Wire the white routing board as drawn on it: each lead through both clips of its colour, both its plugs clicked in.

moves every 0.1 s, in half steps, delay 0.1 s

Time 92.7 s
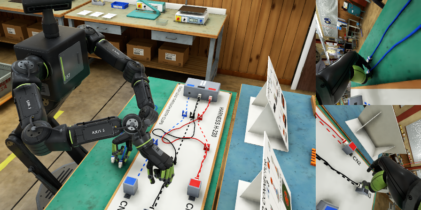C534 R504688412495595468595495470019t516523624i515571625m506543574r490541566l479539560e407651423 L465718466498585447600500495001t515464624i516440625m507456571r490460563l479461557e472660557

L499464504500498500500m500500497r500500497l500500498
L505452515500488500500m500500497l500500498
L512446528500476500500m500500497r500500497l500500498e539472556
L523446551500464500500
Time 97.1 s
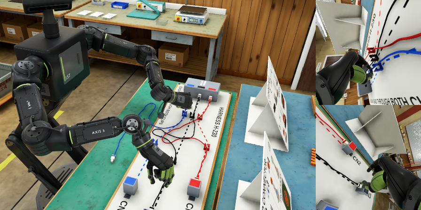C534 R504688412495595468595495470019t516523624i515571625m506543574r490541566l479539560e407651423 L538710552520569569403504524002t515464624i516440625m507455563r490457556l478458551e484658596

L502520518494500500500
L506516521488502502500
L510504535479504506500
L516494551469508509500e495484587
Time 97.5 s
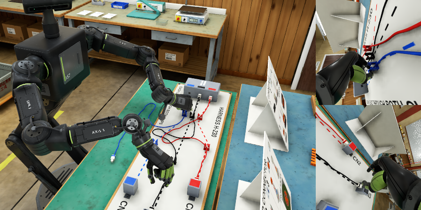C534 R504688412495595468595495470019t516523624i515571625m506543574r490541566l479539560e407651423 L539714555520574565403504525002t515464624i516440625m507455563r490457556l478458551e484659600

L524488568472510506500
L532482576482510504500
L532472571491508503500
L531460561496506501500
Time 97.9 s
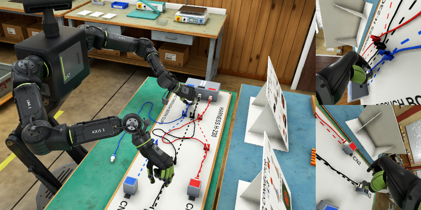C534 R504688413495595468595495470019t516523624i515571625m506543574r490541566l479539560e407651423 L545712569519584550405504530002t515464624i516440625m507455563r490457556l478458551e481656619

L522462543
L514470527
L505482513
hold
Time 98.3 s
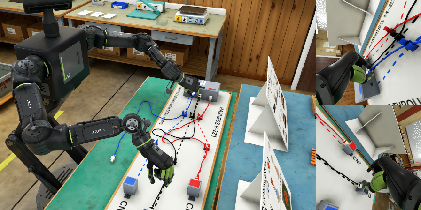C534 R504688413495595468595495470019t516523624i515571625m506543574r490541566l479539560e407651423 L549705577520585549405504532002t515464624i516440625m507455563r490457556l478458551e479652628

L498498501
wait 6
L497498499
hold
hold
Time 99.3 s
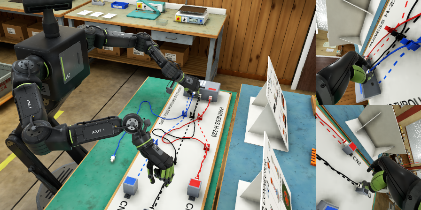C534 R504688413495595468595495470019t516523624i515571625m506543574r490541566l479539560e407651423 L549705577520585549405504532002t515464624i516440625m507455563r490457556l478458551e479651628

hold
L492502507499500498500
L483508512
L477514519e492500518
